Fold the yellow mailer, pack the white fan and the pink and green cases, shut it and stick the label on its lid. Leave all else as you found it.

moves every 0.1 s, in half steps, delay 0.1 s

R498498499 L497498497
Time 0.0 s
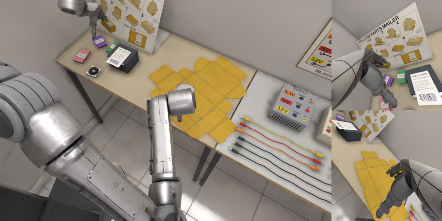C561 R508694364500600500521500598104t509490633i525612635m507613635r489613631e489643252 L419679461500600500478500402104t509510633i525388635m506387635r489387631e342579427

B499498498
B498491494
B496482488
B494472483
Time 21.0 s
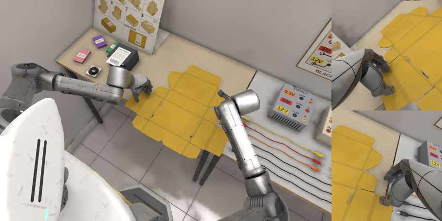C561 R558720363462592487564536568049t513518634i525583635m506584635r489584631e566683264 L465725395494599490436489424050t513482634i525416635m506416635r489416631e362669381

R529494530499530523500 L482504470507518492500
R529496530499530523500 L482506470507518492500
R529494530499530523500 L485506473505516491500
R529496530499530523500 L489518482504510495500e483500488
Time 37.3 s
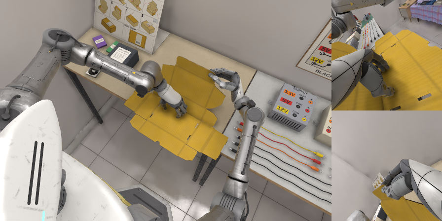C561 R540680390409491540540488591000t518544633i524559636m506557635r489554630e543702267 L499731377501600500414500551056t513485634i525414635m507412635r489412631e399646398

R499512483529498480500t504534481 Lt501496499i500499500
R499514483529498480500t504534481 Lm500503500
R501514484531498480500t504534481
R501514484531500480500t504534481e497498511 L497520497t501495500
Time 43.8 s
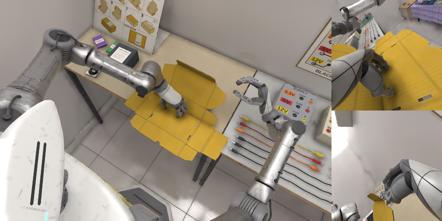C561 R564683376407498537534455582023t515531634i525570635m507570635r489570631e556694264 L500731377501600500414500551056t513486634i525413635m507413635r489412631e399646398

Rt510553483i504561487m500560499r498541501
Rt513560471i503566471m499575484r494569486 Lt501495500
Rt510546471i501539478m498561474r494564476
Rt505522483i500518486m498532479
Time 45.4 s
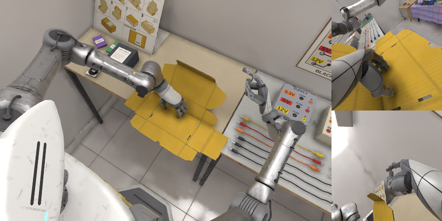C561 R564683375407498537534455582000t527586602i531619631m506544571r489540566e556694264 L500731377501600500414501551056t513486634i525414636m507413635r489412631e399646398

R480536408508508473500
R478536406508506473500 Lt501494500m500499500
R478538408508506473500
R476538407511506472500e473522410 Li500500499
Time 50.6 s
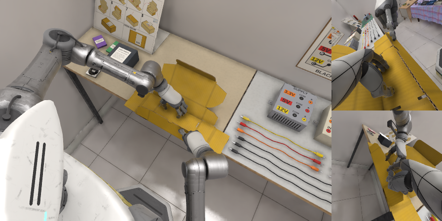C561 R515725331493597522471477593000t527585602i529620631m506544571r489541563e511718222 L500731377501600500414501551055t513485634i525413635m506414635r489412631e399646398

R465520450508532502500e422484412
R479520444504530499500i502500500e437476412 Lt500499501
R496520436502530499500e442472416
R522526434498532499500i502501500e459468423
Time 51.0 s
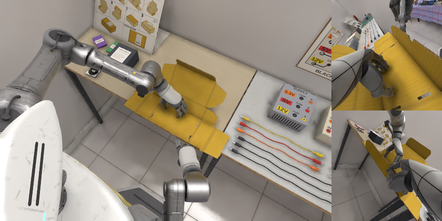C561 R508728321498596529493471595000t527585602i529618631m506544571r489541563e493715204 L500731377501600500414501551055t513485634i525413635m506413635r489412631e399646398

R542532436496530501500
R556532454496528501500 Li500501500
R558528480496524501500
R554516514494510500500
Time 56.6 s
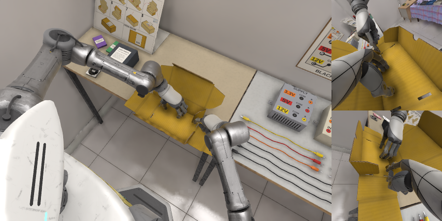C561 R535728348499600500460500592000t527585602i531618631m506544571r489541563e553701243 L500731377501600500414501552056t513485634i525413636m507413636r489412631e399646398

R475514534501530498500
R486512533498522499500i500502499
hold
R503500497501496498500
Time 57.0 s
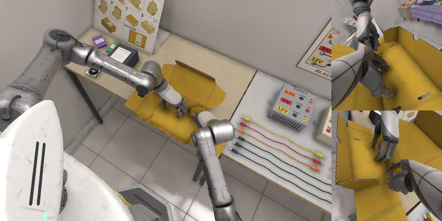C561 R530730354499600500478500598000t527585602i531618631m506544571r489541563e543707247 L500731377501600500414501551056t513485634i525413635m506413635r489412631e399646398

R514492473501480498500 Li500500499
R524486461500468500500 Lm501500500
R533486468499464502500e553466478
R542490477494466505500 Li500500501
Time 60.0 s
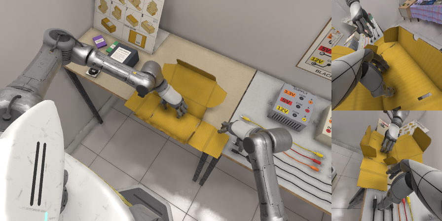C561 R559718334500600500442500581093t510499635i526611635m506606636r489543570e568687231 L500731377501600500414500551056t513485634i525413635m506413635r489412631e399646398

R496500499t500500499i500501500m500499500
R480502490509506505500t501506500i500497500m500495500e477522479
R460506480519512512500t501509501i500493500m500491500
R450508472525514514500t502510501i500491500m500490500
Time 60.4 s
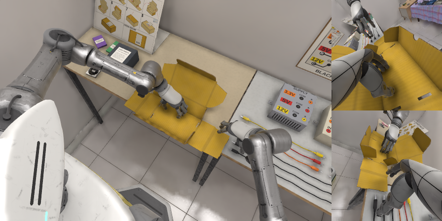C561 R558718334499600503443497582100t509494633i525610635m507609636r489544572e566688229 L500731377501600500414500551056t513485634i525413635m506413635r489412631e399646398

R450508472527514514500t502510500i500490500m500489500 Lm501499501
R450508472527516514500t502511500i500490500m500489500 Li500501500
R448510472527516514500t502510500i500490500m500489500
R448510472527514514500t502510500i500490500m500489500 Lm500500501
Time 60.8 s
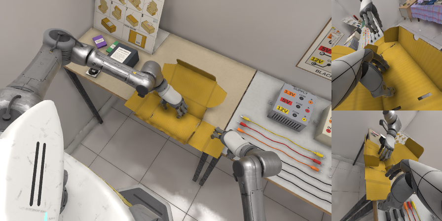C561 R547719329490597522454476585074t511507634i525597636m507596635r489544572e553697214 L500731377501600500414501551056t513485634i525413635m507413635r489412631e399646398

R449510474525514514500t502510500i500489500m500489500 Lt500498501
R459516477524516511500t501503500i500490500m500495500 Li499500500
R470522481525516508500t500502500i500496500m500496500e412526453
R478524483524516505500t500502500i500497500e417520456
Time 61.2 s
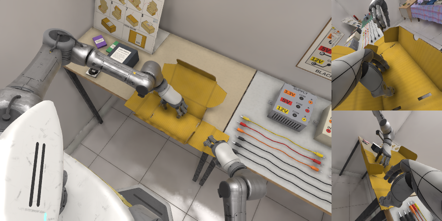C561 R537721324484590541467456583050t513518634i525584636m507583635r489544572e535704201 L500731377501600500414501551055t513485634i525414635m506413636r489412631e399646398

R480524483524514505500t500505499i500497499m500496499r500500499e424512460
R478524483524514505500t500499500i500499500m500499500r500499500e429504460 Lm501500500
R478526483524516505500t500500501 Lt500498500
R478526483524516505500t500500501
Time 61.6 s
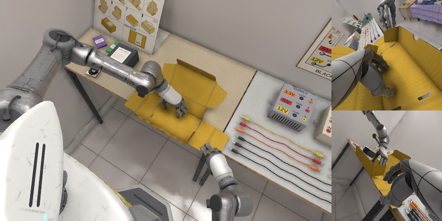C561 R533726321486580558478441577044t514520634i525580635m507580635r489544571e519707191 L500731377501600501414500551055t513485634i524413635m506413636r489412631e399646398

R480524483524516505500m500501500
R480524483522514504500 Li501500500
R478526483522514504500r500501500e475488472 Lt500499500
R478528483521514506500e452498486
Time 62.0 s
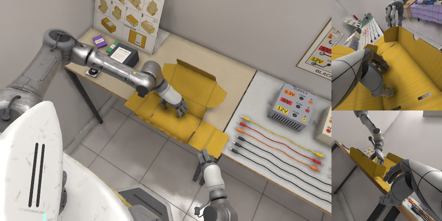C561 R529731318491569572489427568045t514520635i525581636m507581635r489543572e510705184 L500731377501600501414500551055t513485634i524413635m507413635r489412631e399646398

R480528483521514506500e415514506
R489536497520510504500e411526532
R497548510515504500500
R502556515511500499500 Lm499500500
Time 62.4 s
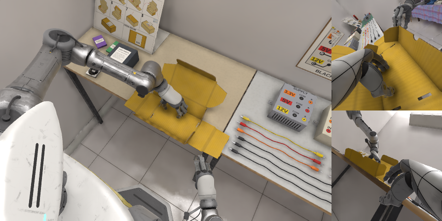C561 R525737315497557582498418557045t514520635i525581636m507581635r489544572e494707184 L500731377501600501414501551055t513485634i525413635m507413635r489412631e399646398

R501558517510498501500e482524553
R505546526508498500500e514520544
R509530538506500502500e537518538
R515518546506500502500e545516537
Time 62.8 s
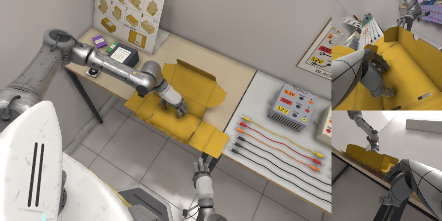C561 R526748320497550587498413550045t514520635i525581636m507581635r489544572e490712196 L500731377501600500414500551055t513485634i525413635m506413635r489412631e399646398

R518510551e539516543
R512504535502500499500e522510532 Lm500501500
Re507504512
Li500500501m501501501
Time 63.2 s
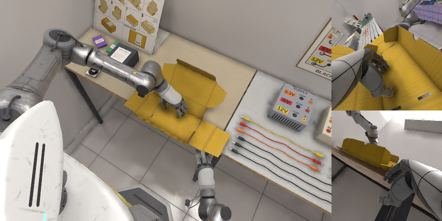C561 R529751329496546588498411546045t514520635i525581636m507581635r489544572e496715204 L500731377501600500414500551055t513485634i525413635m506413635r489412631e399646398

R499498502
R499496502498498499500
R501474502494494500500
R503448503490488499500
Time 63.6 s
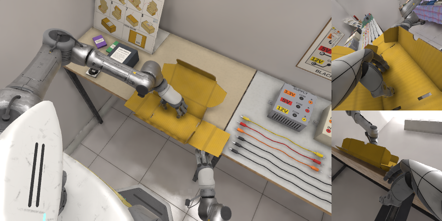C561 R529750329496546589498411546045t514520635i525581636m507581635r489544572e497715204 L500731377501600500414501551055t513485634i525414636m507414636r489412631e399646398

R503436505488484498500 Lm500499500
R505438506486480498500 Li500500499
R504446507484476497500e639454475 Li501500499
R502456509482472497500m500502500e652444494
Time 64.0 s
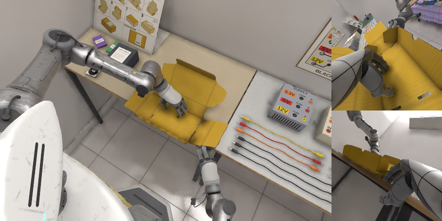C561 R530739330487553584492415553044t514520635i525581636m507580635r489544572e513710196 L500731377501600500414501551055t513485634i524413636m507414636r489412631e399646398

R501462511483468495500m500502500e649438512
R500464513483468495500m500502500e638434527
R501466517481468492500e630430541 Lt500499500
R500470521480470490500e616430552
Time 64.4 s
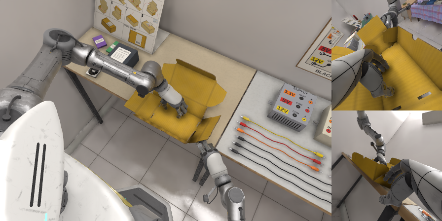C561 R530731331472564572477423559045t514520635i525580636m507582635r489544572e544698197 L500731377501600501414500551055t513485634i525414635m506414635r489412631e399646398

R499472523480470490500m500499500e599434559
R499472523480470490500i501503500e585438565 Lt500499501i500499501m500498501
R501476525481470488500e571446569
R500480529481472486500i501503500e559454574
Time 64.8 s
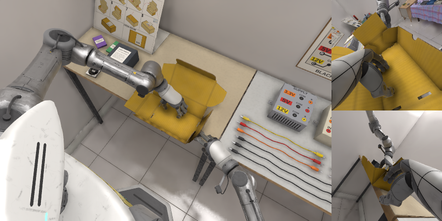C561 R529726335463575555458434562044t514520635i525580635m507581635r489544572e566684209 L500731377501600500414501551055t513485634i525414635m506414635r489412631e399646398

R499484531482472484500e548460577
R500484527484474485500e537464572
R500490494488488490500 Lm500498500
R495498453495504496500i499499500
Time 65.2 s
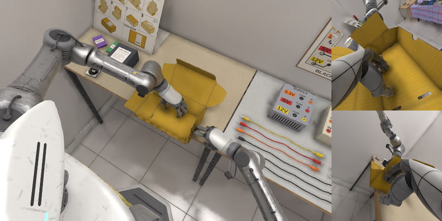C561 R530723340463585537439447559045t514520635i526582635m507580635r489544572e576675224 L500731377501600500414501551055t513485634i525414636m506414635r489412631e399646398

R489498432497512497500m500502501
R485494433495514496500
R480490435493512494500m500502500 Li500498500
R477488439493510494500 Lm500501500
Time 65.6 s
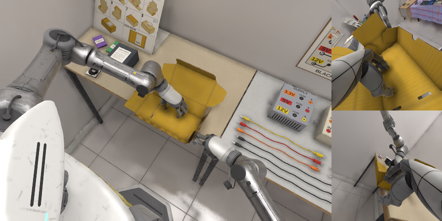C561 R529722328468588535441452565045t514520635i525582635m507581636r489544572e578668214 L500731377501600500414501551056t513485634i525414636m506412635r489412631e399646398

R482490461m500500499
R489496486498502499500m500499500
Lt500501500m500502500
hold
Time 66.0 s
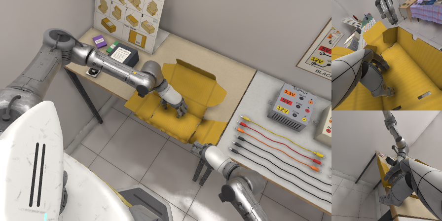C561 R526721320472590534443456569045t514520635i525581635m507582635r489544572e577664205 L500731377501600501414500551055t513485634i525414636m506412635r489412631e399646398

hold
Li500497500
R496478505495496494500 L489502495498500499500m500502500
R489438515486490485500 L483462487498504499500
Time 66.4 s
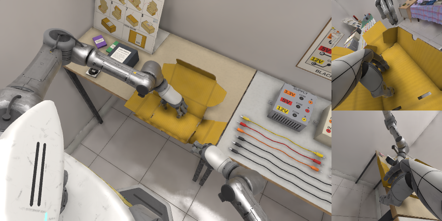C561 R526721320472590534443456569045t514520635i525581635m507581635r489544572e577664205 L500731377501600500414501551056t513485634i525414635m506413635r489412631e399646398

R481410534479486479500 L471426487499500498500
R476412551477484479500 L446418498498488499500i500501500m500499500
R470434570481482480500 L424430510499478502500i500502500
R467464588484482483500 L413440518499474502500e402454493
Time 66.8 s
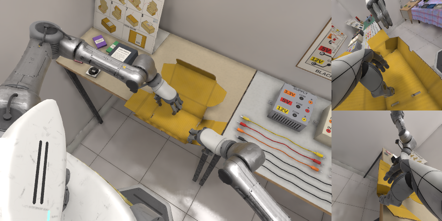C561 R523704328483597518431475568045t514520635i525581635m507581635r489544572e583660219 L492717376501600500412501548056t513486634i525412635m506414635r489412631e391639399

R467486601486482483500 L411448517500470500500e400462485
R466496605488482486500 L414460509498468499500e399476476
R466504600489484486500 L413478497499468496500e395490466
R468520593491486487500 L415498485498468491500e394514456
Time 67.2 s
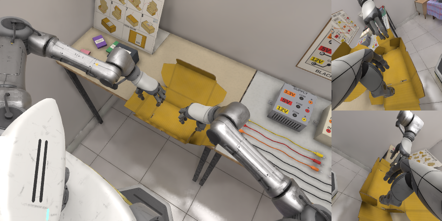C561 R516702349492600505420490559045t514520635i525581635m507581635r489544572e583661252 L474708379501600500404501528056t513486634i525413635m506413635r489412631e369632396

R472546573495490488500 L416510475498466491500
R479576542498494493500 L417514471499464489500
R487596517 L419514469499464489500
R490606505 L419516469499466489500
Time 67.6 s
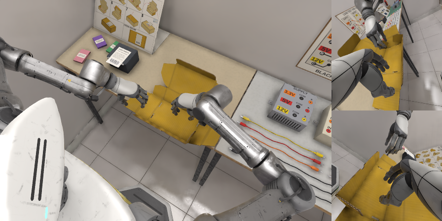C561 R511714362499600500416499554045t514520635i525581635m507581635r489544572e576664273 L457710375509600500400509503056t513486634i525413635m506413635r489412631e346636384

R493596502 L435512474500472492500
R498574499 L465508485
R501544496 L491502495501496498500t500499500
R504520495
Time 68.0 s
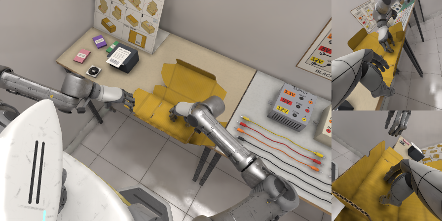C561 R509731364499600501416498554045t514520634i525581635m507581635r489544572e570674273 L446712371513599502402514487056t513486634i525413635m506413635r489413631e331640371

R504520495
hold
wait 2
Ri501500500
L502500499
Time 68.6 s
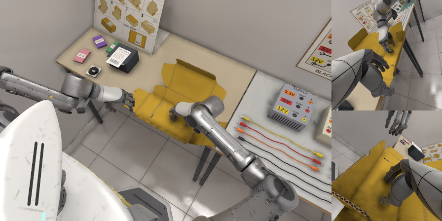C561 R510731364500600501416500554044t514521634i525581635m507581635r489544572e570674274 L446712371514599502402514487055t513485634i525413635m506413635r489413631e331640371

L504500499
hold
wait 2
Lt500498500i500497500
L500500500t503480501i501483499m500489502r500496500
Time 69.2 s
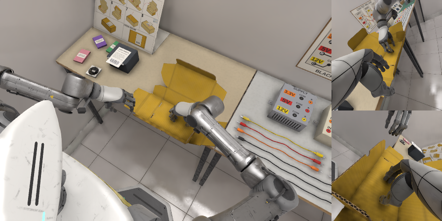C561 R510731364500600501416500554044t514521634i526581635m507581635r489544572e570674274 L446712371514599502402514487055t513485634i525413635m506413635r489413631e331641371

Rt500499500 Lt509450494i502460491m500465501r498479500
Lt514428479i503444476m499442490r496454492
Ri499500500 Lt514433468m498444480r494449483
Lt510457471i501477483m498464481r495462481
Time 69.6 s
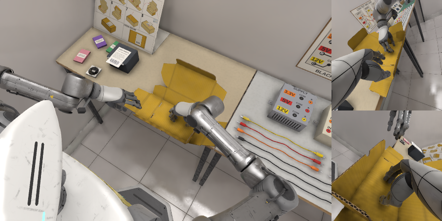C561 R510731364500600501416499554045t514520634i526581635m507581635r489544572e570674273 L446712371514599502402514487046t523426625i527363621m506365632r486377628e331641371

Lt505481484i501491492m499485488
Rt500500501m500501500 Lt501497497i501494494m500492492r498490492
Lt499503502i502504504m500517511r499501501
Lt498508502i502519515m500578517r502549520
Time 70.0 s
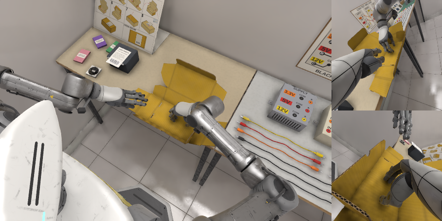C561 R510731364500600501416499554045t514520634i525581635m507581635r489544572e570674273 L446712371514599502402514487038t530398604i529347608m505340615r482348611e331641371

Ri500500501 Lt498512499i503523518m501613480r506600499
Lt498513497i501525516m501588441r507599455
Lt498511501m501537443r506555433
Lt499506499i500510505
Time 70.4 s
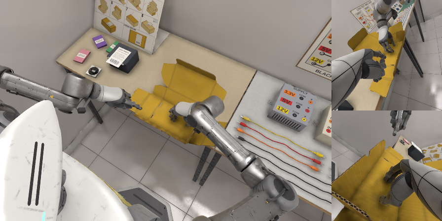C561 R510731364500600501416499554045t514520634i525580636m507582635r489544572e570674273 L446712371514599502402514487000t528410602i531375628m506457586r489457593e331640371

Ri500501500 Lt500502498m500500494
Lt500501499
L495510488501494498500m500500497
L483534468502480494500
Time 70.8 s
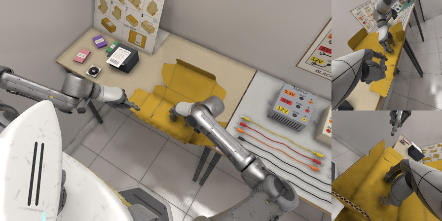C561 R510731364500600501416499554045t514520634i525581636m507582635r489544572e570674273 L446712371514599502402514487000t527414601i531381631m505457575r489460564e331640371

Ri501501500 L471552451503468490500
L466560446503464489500m501500497
L468560446505462489500
Ri500501500 L475558453505462489500
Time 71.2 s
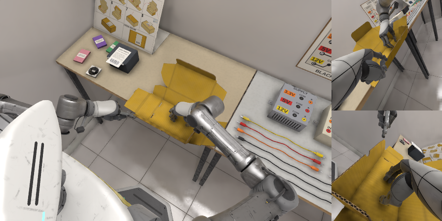C561 R510731364500600501416499554045t514520634i526581636m507582635r489544572e570674273 L440723361520598507408521466000t527414602i532381631m506457573r489460564e323658355

L488554463504462493500
Rt500499501 L507550483503462497500
Ri500501500 L519540499502470501500m500500497e534578441
L519522508502484501500e528542483
